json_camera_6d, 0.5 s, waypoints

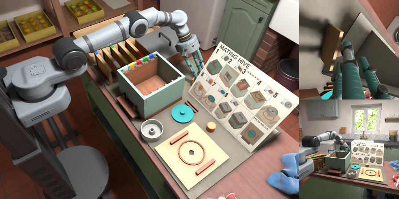R 264 -140 1208, 45 77 46, 84 -54 8, 39. Camera 942, 0 -63 -78
{"arm": {"position": [0.264, -0.140, 1.208], "rotation": [-0.307, -0.345, 0.887, 0.838, -0.539, 0.081], "gripper": 0.039}}

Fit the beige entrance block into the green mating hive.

{"arm": {"position": [0.271, -0.124, 1.221], "rotation": [-0.307, -0.346, 0.887, 0.838, -0.540, 0.079], "gripper": 0.000}}
